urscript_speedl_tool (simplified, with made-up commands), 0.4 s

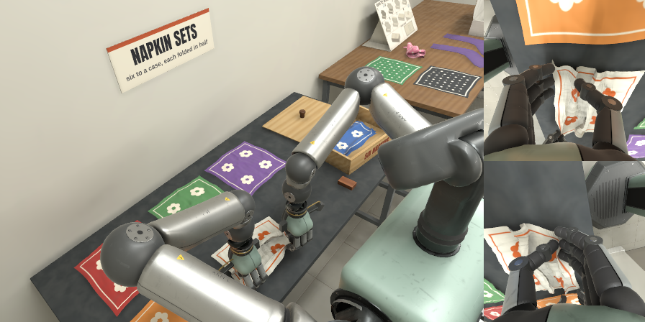R 90 885 649, 1 100 0, 56 -1 -83, 0, tips 0 -19 143, 23 -5 144, 0 -1 146, -23 -5 144. L -62 885 537, 1 100 0, -65 0 76, 31, tips 0 25 145, 23 -24 146, 0 -23 147, -23 -24 147. Base. Camera 934, -6 64 77, 100 9 0

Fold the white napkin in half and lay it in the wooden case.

right: speedl(in_tool([0.000, 0.000, 0.000, 0.00, 0.00, 0.00]), a=5)
right: rq_move(255)
right: set_thumb([0.000, 0.000, 0.000])
right: set_index([0.000, 0.000, 0.000])
right: set_middle([0.000, 0.000, 0.000])
right: set_ring([0.000, 0.000, 0.000])
left: speedl(in_tool([-0.009, -0.003, 0.001, 0.00, 0.00, 0.00]), a=5)
left: rq_move(191)
left: set_thumb([0.000, 0.000, 0.000])
left: set_index([0.000, 0.000, 0.000])
left: set_middle([0.000, 0.000, 0.000])
left: set_ring([0.000, 0.000, 0.000])
set_base([0.000, 0.000, 0.000])
